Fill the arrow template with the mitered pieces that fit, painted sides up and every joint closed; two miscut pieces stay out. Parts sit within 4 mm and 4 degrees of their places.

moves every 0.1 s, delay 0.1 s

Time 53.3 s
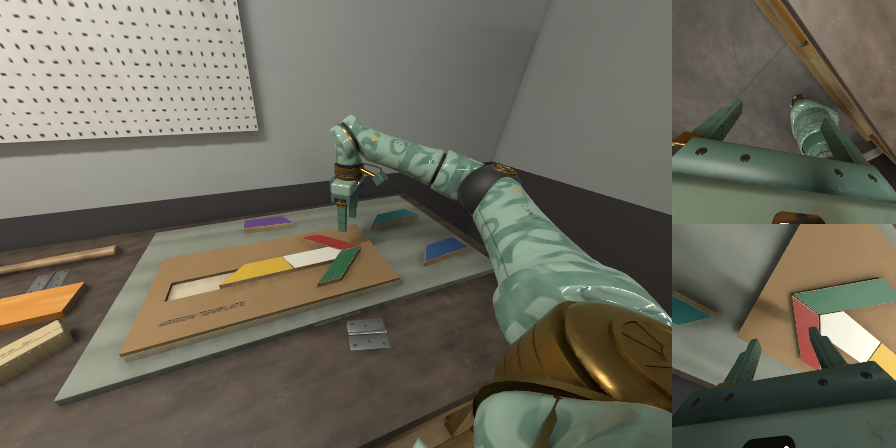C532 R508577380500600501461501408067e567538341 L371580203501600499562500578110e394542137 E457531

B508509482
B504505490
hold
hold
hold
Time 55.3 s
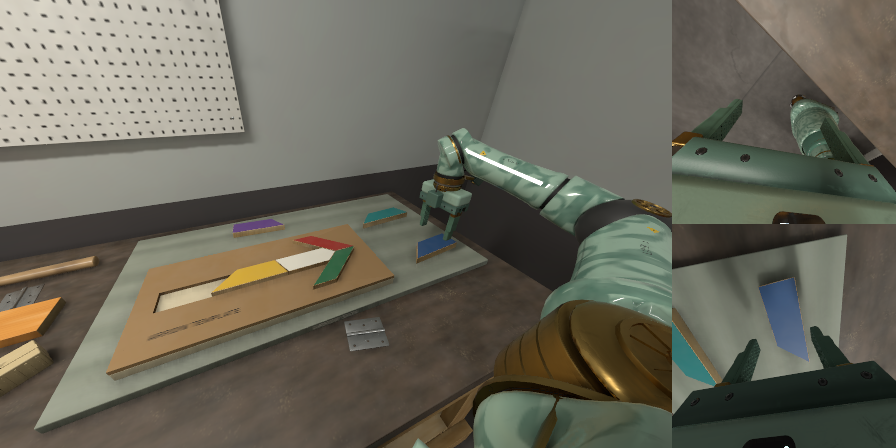C532 R569584379499600500546501411071e605544317 L371580203501600499562500578110e394542137 E457531

hold
hold
hold
R501511498
R502521497
R503525498
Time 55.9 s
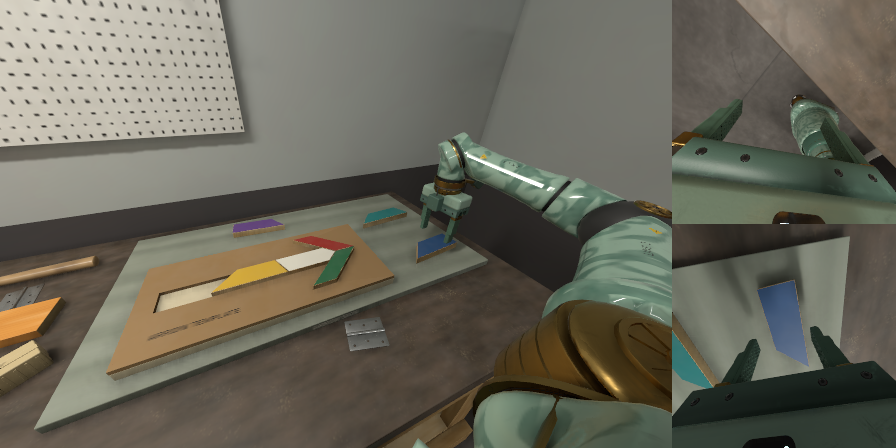C532 R570589379500600501546501411071e605545316 L371580203501600499562500578110e394542137 E457531

R502522499
R500515500
R500507500500500500460
R500502499500500500460
R500500499500500500460
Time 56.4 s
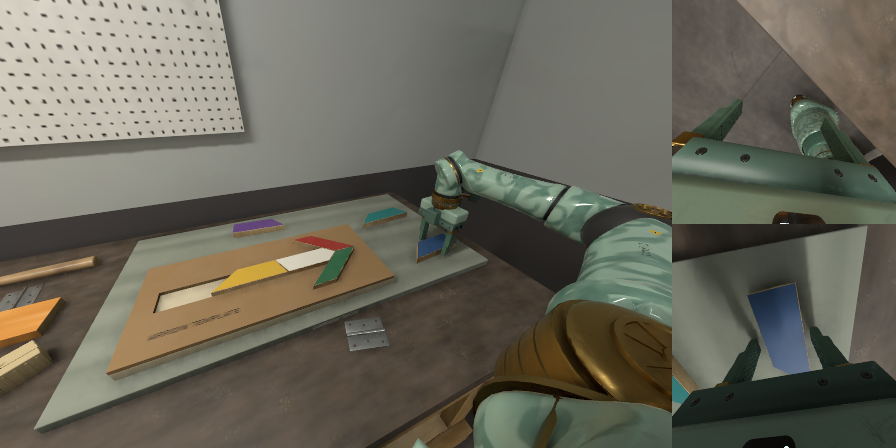C532 R570596378500600500546500411053e606545316 L371580203501600499562500578110e394542137 E457531

R500500500500500500490
R500498500500500500490
R500488500500500500490
R498475499500499500500
R488465496500492500500
R474462491500484500500
